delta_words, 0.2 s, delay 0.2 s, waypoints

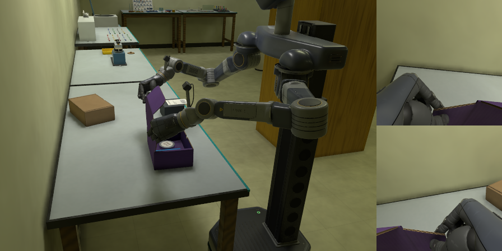R -178 489 1337, -3 66 -75, -100 -1 3, 0, tips 15 37 124, 16 52 126, 6 43 74, -10 40 66, -22 39 59. L -106 490 1025, -35 67 65, 88 1 47, 0, tips 15 -37 125, 17 -50 125, 6 -44 73, -10 -40 65, -21 -39 59. Base. Camera 677, 1 41 91, 100 -2 0

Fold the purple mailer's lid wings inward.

R right 23 down 3 away 2 tipnear 1 cw 13t502514495i502489495m501500494r500500494l501501495 L right 22 down 4 away 9 tipaway 1 ccw 12t501486495i501509496m500500494r500500494l501500495 B500500500
